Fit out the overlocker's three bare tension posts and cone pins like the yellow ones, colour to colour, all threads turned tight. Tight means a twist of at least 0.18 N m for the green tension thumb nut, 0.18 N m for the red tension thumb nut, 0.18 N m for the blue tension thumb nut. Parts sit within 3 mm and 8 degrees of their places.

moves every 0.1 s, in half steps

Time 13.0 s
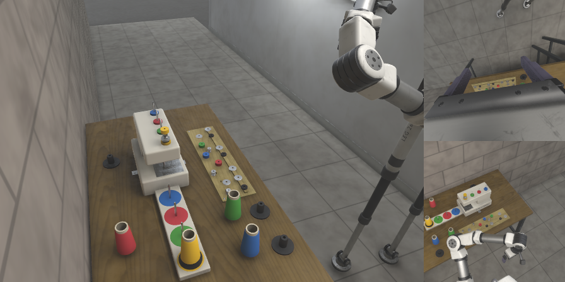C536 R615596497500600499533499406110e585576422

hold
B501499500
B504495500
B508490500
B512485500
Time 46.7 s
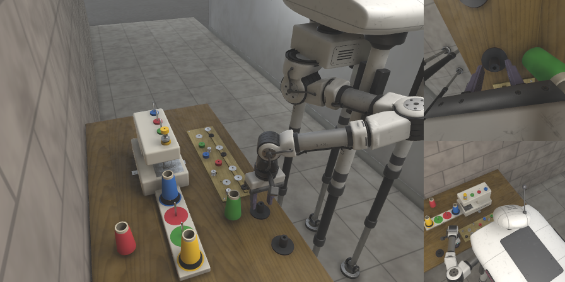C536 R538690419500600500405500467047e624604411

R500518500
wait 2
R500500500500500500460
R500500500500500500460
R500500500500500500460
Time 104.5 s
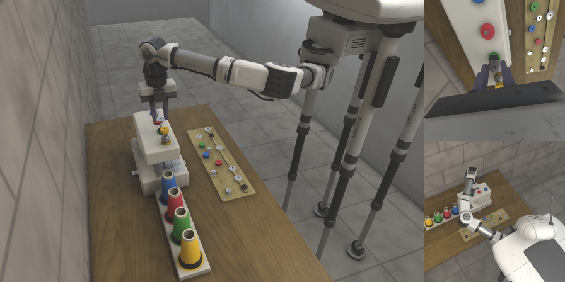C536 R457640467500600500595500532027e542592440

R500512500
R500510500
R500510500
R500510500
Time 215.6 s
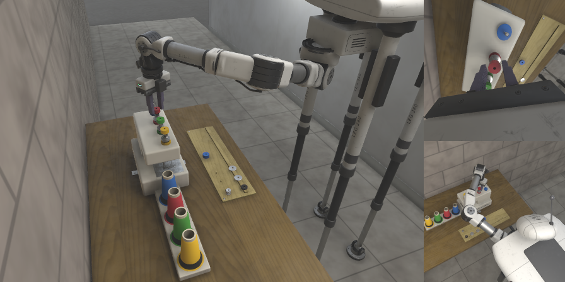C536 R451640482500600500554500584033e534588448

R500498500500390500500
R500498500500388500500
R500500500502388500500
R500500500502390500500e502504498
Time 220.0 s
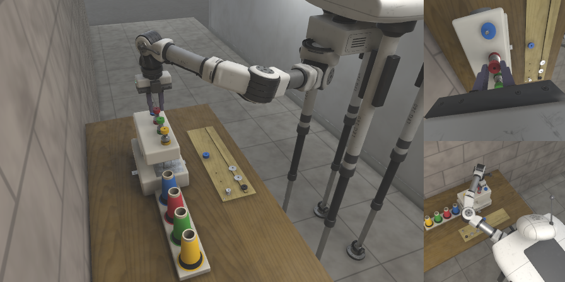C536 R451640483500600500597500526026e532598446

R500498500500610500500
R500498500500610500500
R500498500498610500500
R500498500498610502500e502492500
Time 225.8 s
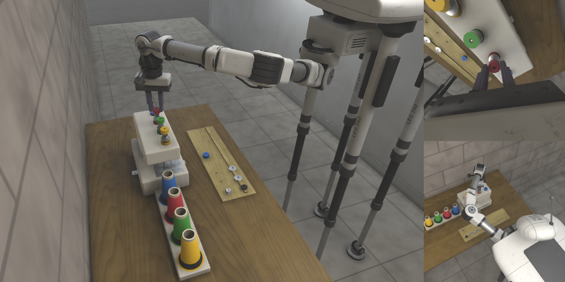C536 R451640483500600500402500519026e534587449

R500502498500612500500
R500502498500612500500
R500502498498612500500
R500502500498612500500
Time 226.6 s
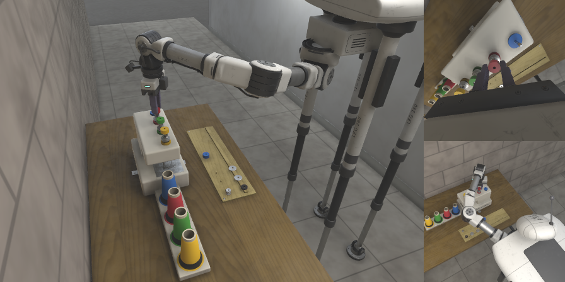C536 R451640483500600500527500596026e533594447

R500502500500612500500
R500502500500610500500
R500502500500610500500
R500502500498610500500
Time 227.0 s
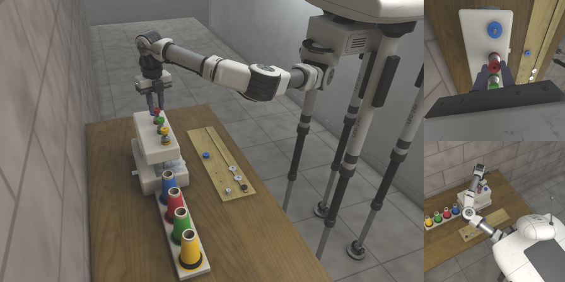C536 R451640483500600500589500546026e533596446

R500502500498610500500
R500502500500612500500
R500502500500612500500
R500502500500610500500
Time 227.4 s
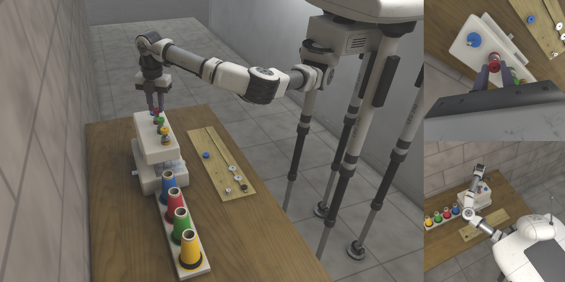C536 R451640483500600500594500466026e532599446

R500502500500610500500
R500502500500610500500e502494500
R500502500500612500500
R500502500500612500500
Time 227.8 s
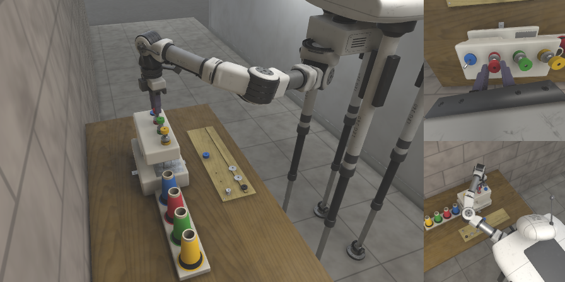C536 R451640483500600500539500408026e532599446

R500502500500608500500
R500502500498592500500
R500502500498566500507
R500502500500512500500
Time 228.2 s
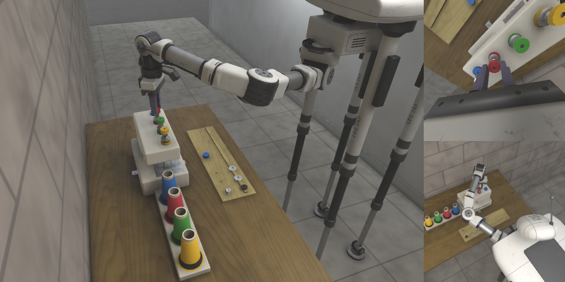C536 R451640483500600500482500402026e531600447

R500502500500458500500
R500502500500420500500
R500500500500398500500
R500498500500390500500
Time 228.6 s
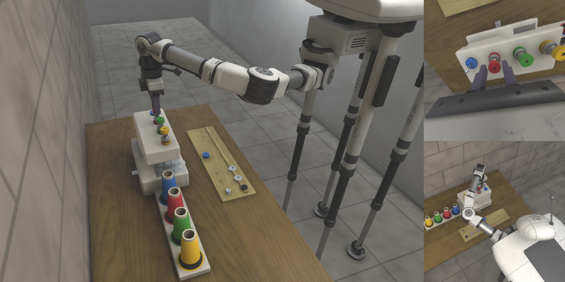C536 R451640483500600500542500409033e532599446

R500500500502390502500
R500500500502390502500
R500500500500390500500
R500500500500390500500
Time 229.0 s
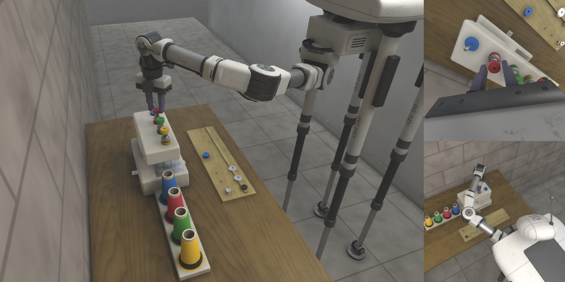C536 R451640483500600500595500469033e533596446

R500500500502388500500
R500500500502388500500
R500500500500390500500
R500500500500390500500
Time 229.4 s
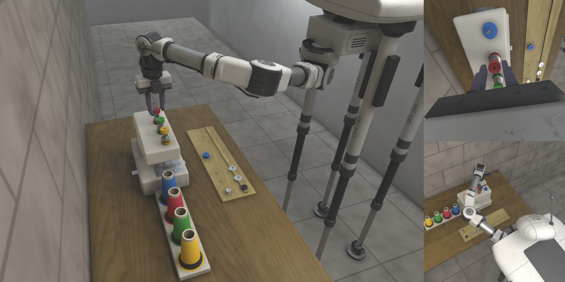C536 R451640483500600500587500549033e533593447

R500500500502390500500
R500498500502390500500
R500500498500388500500
R500500500500388500500
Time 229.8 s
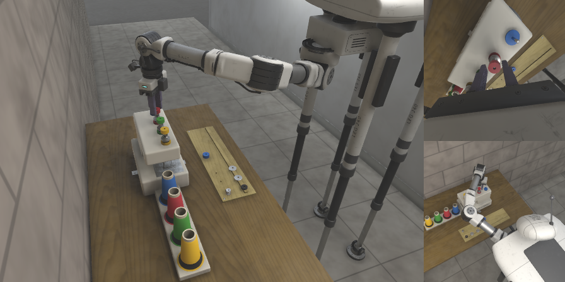C536 R451640483500600500523500597033e534590448

R500500500500390500500
R500500500500390500500
R500500500500390500500
R500498500500390500500
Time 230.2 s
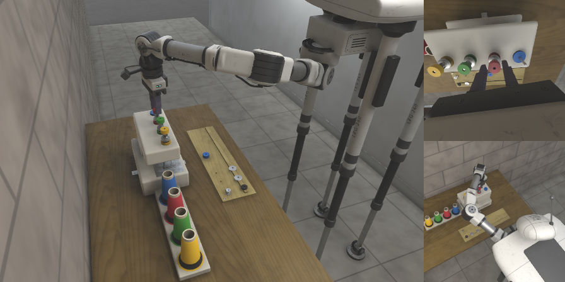C536 R451640483500600500444501583033e535586449

R500500500500390500500e502498500
R500500500502390502500
R500502500502388500500e502496502
R500498500500388500500e498504500
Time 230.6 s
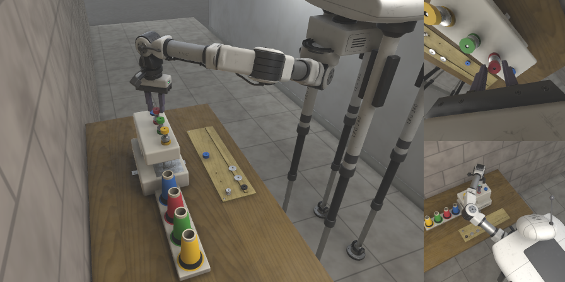C536 R451640483500600500401500515033e535584449

R500498502500390500500e498508498
R500500500500390500500
R500502500500392500491
R500500500500408500500
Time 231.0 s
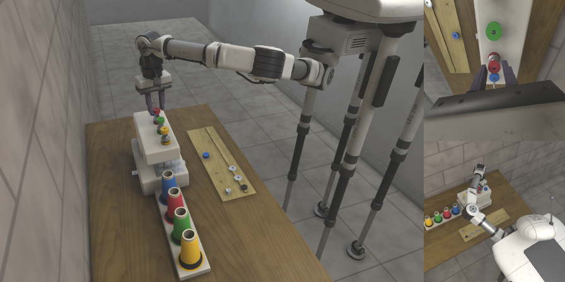C536 R451640483500600500420500440030e535583450

R500500500502430500500
R500498500502460500500
hold
R500498500500498500500
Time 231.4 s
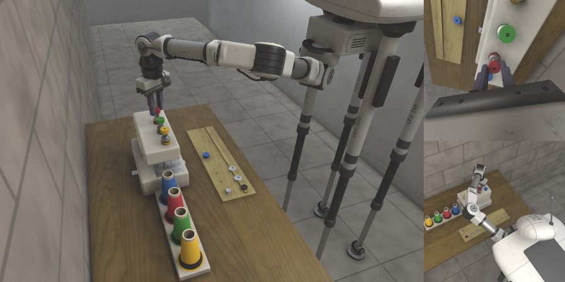C536 R451640483500600500438500422026e536582450

hold
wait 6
R500498500500528500500
R500498500500558500500
R500498500500584500500
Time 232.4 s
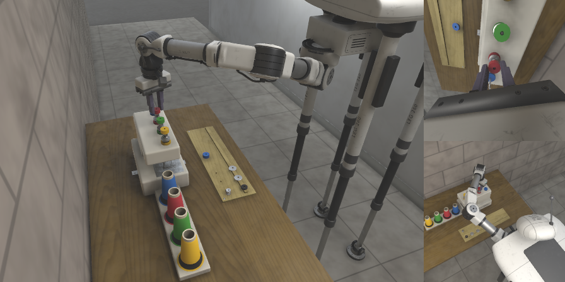C536 R451640483500600500423500437026e535583450

R500498500500600500500
R500498500500608500500
R500498500498610500500
R500498500498610500500
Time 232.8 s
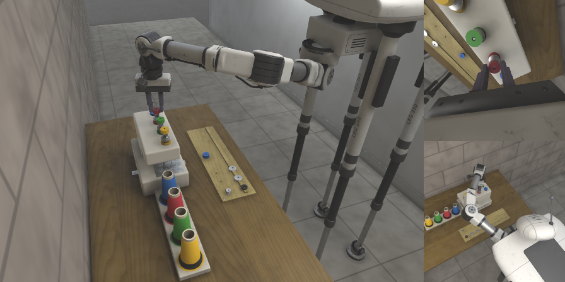C536 R451640483500600500400500509026e535587448

R500498500500610500500
R500498500500612500500
R500498500500612500500
R500498500500610500500
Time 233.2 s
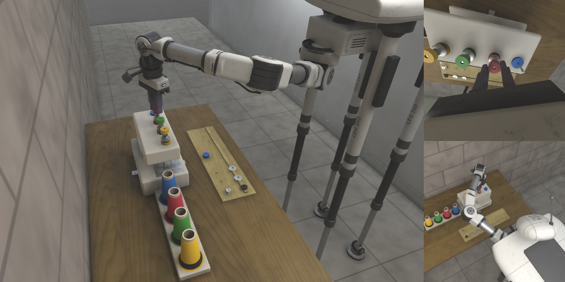C536 R451640483500600500439500579026e534591447

R500498500498610500500
R500498500498610500500
R500498500500612500500
R500498500500612500500
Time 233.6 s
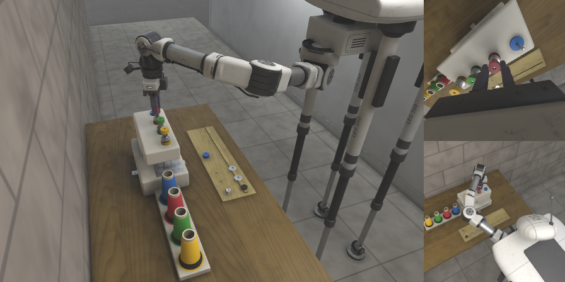C536 R451640483500600500517500599026e533594447

R500498500500610500500
R500498500500610500500
R500498500500610500500
R500498500498610500500
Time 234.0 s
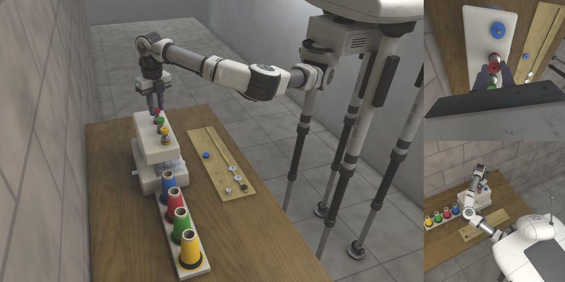C536 R451640483500600500584500555026e533597446

R500498500498612502500
R500498500500612500500
R500498500500610500500
R500498500500610500500
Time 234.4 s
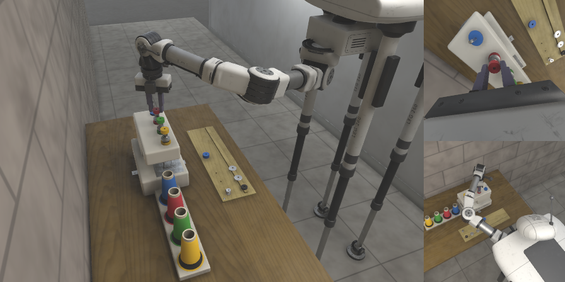C536 R451640483500600500597500476026e532599446

R500498500500610500500
R500498500500610500500e504494499
R500498500500612500500
R500498500498612502500
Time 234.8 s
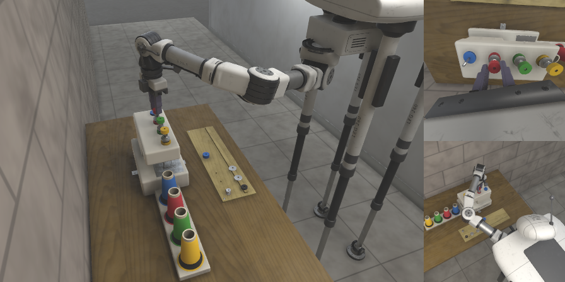C536 R451640483501600500548500412026e532599446

R500498500498608502500
R500498500500592500500
R500498500500566500507
R500498500500512500500
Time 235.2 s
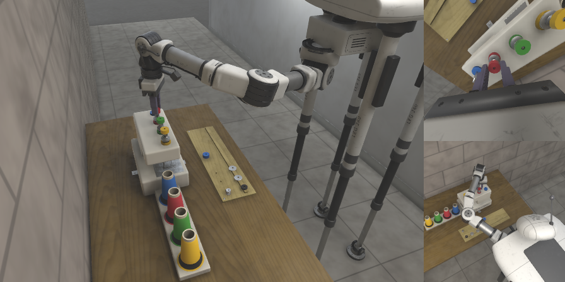C536 R451640483500600500484500401026e532600446

R500498500500460500500
R500498500500420500500
R500500500500398500500
R500500500500390500500
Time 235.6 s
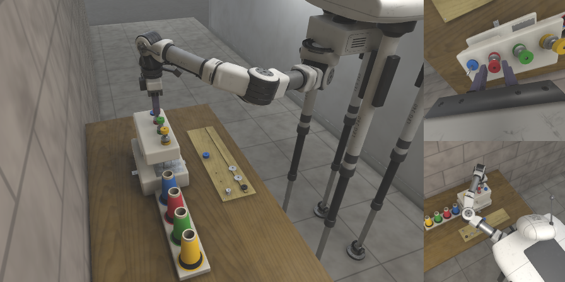C536 R451640483500600500533500406033e532599446

R500500500502390500500
R500502500502390500500
R500500500500390500500
R500498500500390500500
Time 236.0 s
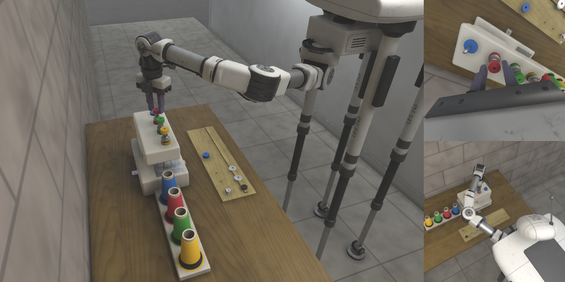C536 R451640483500600500592500460033e533596446

R500500500502390500500
R500502500502388500500
R500500500500388500500
R500498500500390500500
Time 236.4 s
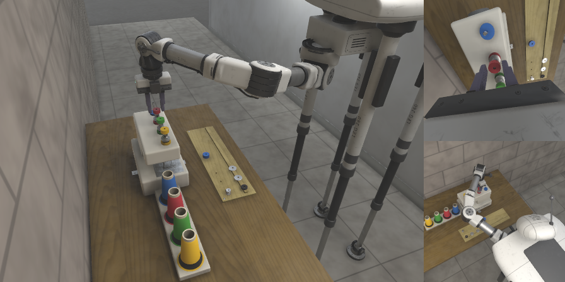C536 R451640483500600500592500540033e533593447

R500500500500390500500
R500500498500390500500
R500500500500390500500
R500500500502390502500
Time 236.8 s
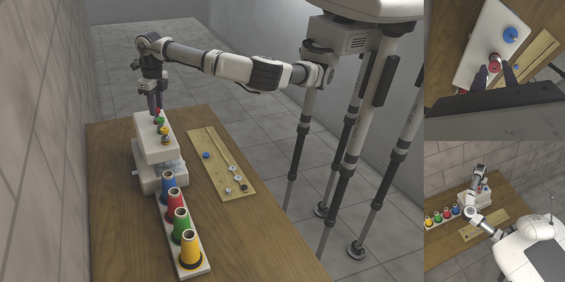C536 R451640483500600500533500594033e534590448

R500500500500388502500
R500500500500388500500
R500500500502390500500
R500498500502390500500
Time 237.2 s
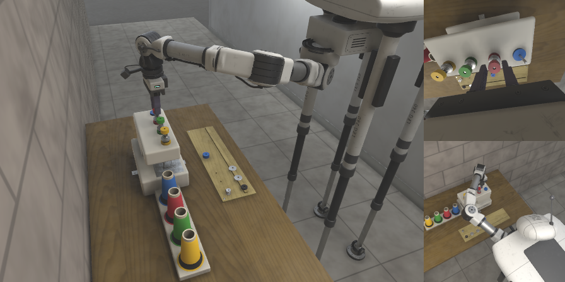C536 R451640483500600500453500588033e535586449

R500500500500390500500e500496502
R500500502500390500500
R500500500502390500500e500498500
R500498500500388500500e498508498
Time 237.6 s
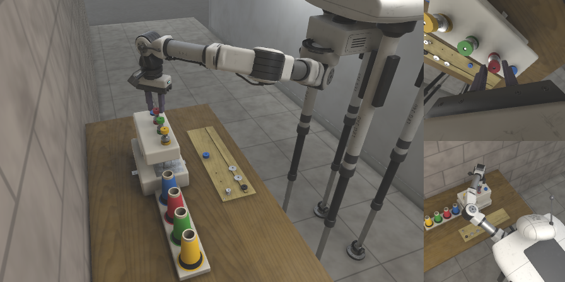C536 R451640483500600500403500526033e535584449

R500500500500388500500
R500500500502390500500
R500500500502394500489
R500500500500408500500
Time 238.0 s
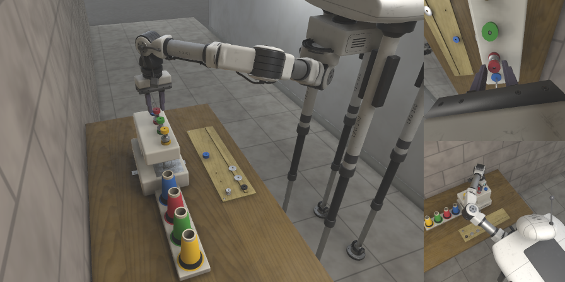C536 R451640483500600500415500447033e535583450

R500500500500428500500
R500500500500460500500
R500500500500486500500
hold
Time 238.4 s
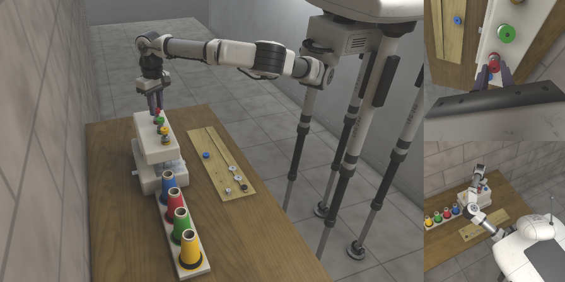C536 R451640483500600500438500422025e536581451

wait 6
R500502500
hold
hold
R500502500500528500500
R500502500500558500500
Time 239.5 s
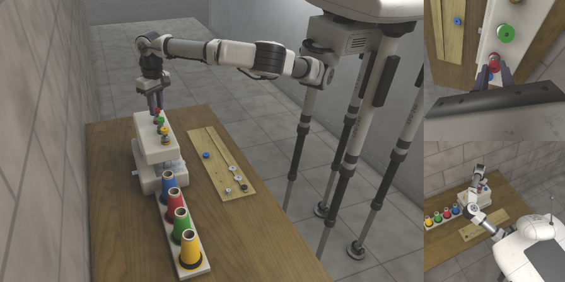C536 R451640483500600500432500427025e536581450

R500502500500584500500
R500502500500602500500
R500502500498608500500
R500502500498610500500
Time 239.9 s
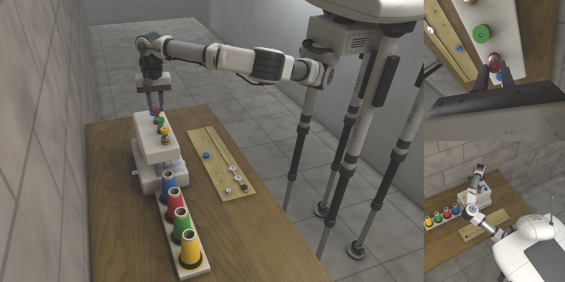C536 R451640483500600500401500488025e535585449

R500502500500612500500
R500502500500612500500
R500502500500610500500e494526493
R500502500500610500500
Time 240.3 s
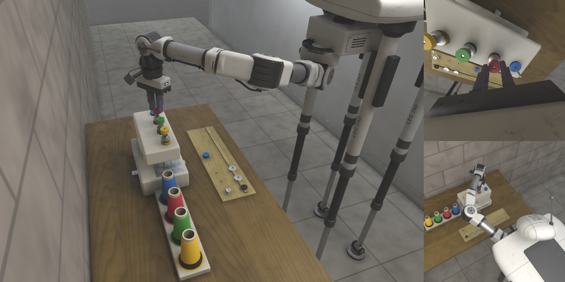C536 R451640483500600500424500565025e534590448

R500502500500610500500
R500502500498610500500
R500502500498610500500
R500502500500610500500
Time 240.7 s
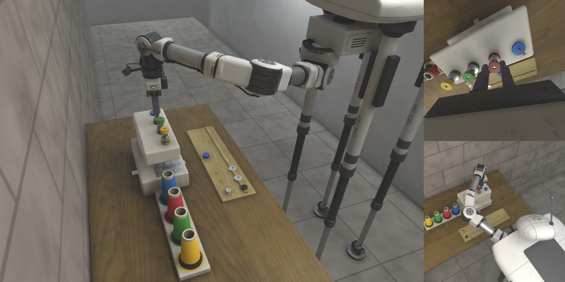C536 R451640483500600500496500600025e533593447

R500502500500610500500
R500502500498610500500
R500502500498612500500
R500502500500612500500
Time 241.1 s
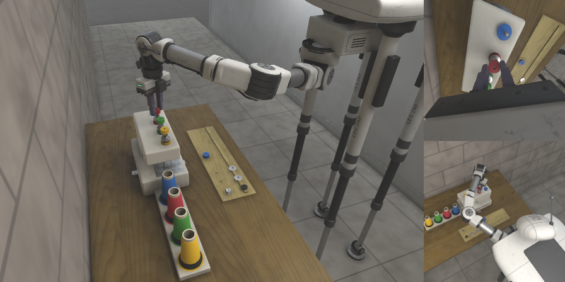C536 R451640483500600500571500571025e533596446

R500502500500610500500
R500502500498610500500
R500502500498610500500
R500502500500610500500
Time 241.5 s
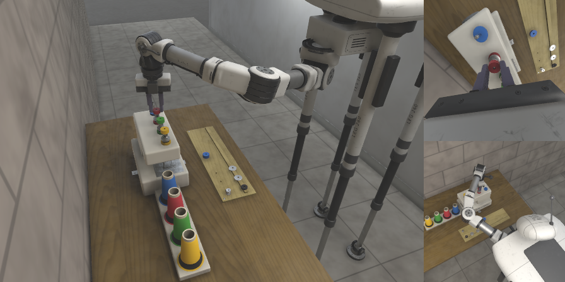C536 R451640483500600500600500497025e532598446

R500502500500610500500
R500502500500612500500
R500502500498612500500
R500502500498610500500e504492499
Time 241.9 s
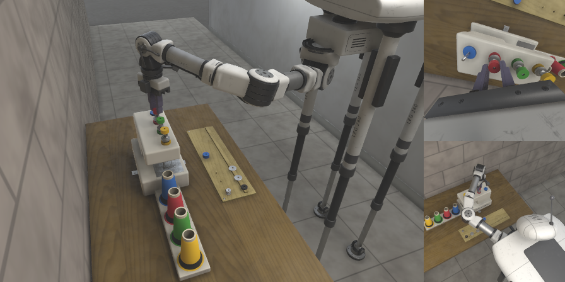C536 R451640483500600500565500424025e532600446

R500502500500610500500
R500502500500608500500
R500502500498592500500
R500502500498568500508
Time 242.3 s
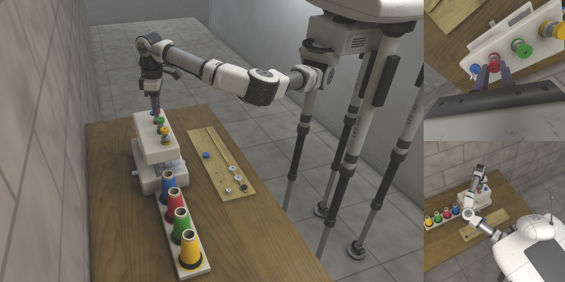C536 R451640483500600500495500400025e532600446

R500502500500514500500
R500502500500462500500
R500502500500424500500
R500500500500404500500
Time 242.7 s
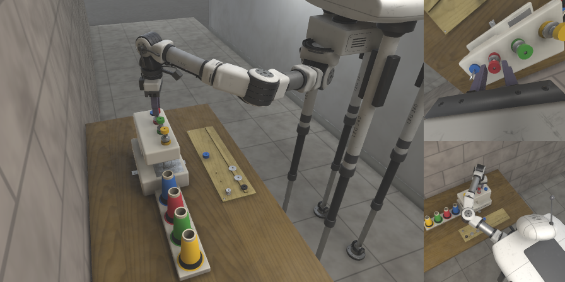C536 R451641483500600500512500401033e532600446

R500498500500396500500
R500498500502396500500
R498500500502396500500
R500500498502396500500
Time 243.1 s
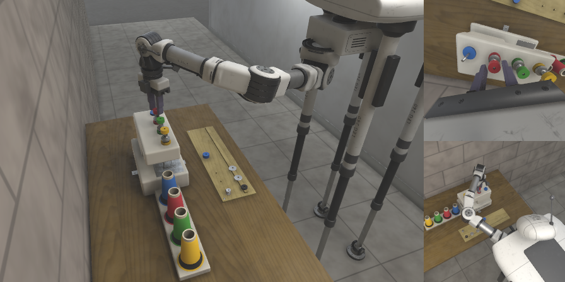C536 R451640483500600500571500430033e532597446

R500500500500396500500
R500500500500396500500
R500500500500396500500
R500500500502394500500
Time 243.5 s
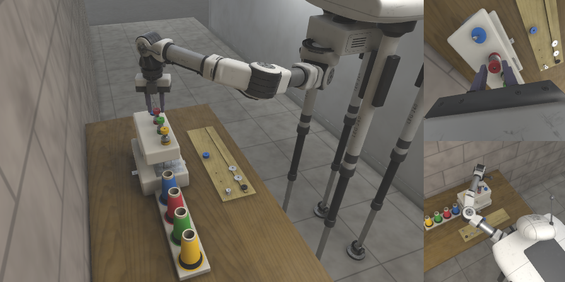C536 R451641483500600500600500510033e533594447

R500500500502394500500
R500500500500396500500
R500500500500396500500
R500500500500396500500
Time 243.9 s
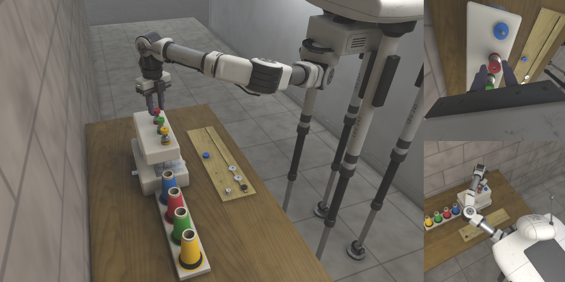C536 R451641483500600500564500577033e534591447

R500500500500396500500
R500500500500396500500
R500500500500396500500
R500500500502398502489
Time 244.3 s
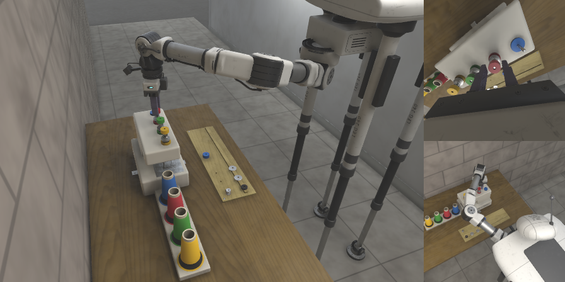C536 R451641483500600500492501600033e534588448

R500500500500412502500
R500498500500432500500
R500500500500462500500
hold
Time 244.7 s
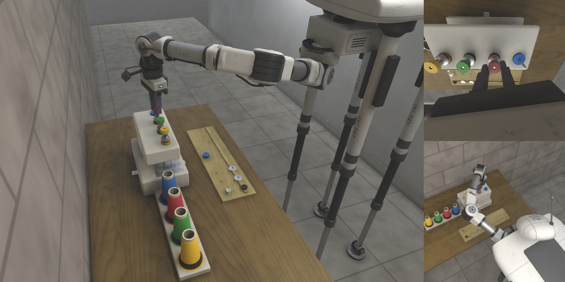C536 R451641483500600500445500583026e535585449

hold
hold
hold
R500500500500526500500
R500500500500554500500
